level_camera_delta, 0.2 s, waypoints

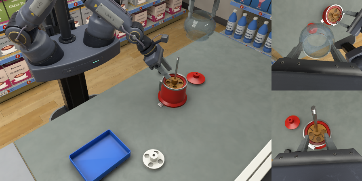R 137 645 781, 63 77 -13, -20 0 -98, 46. L 262 437 888, 0 100 0, -99 0 -11, 84. Base. Camera 1590, 0 70 72, 100 0 0

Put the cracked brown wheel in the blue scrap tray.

R504505498501501499499 L519500525500500500496 B500500500
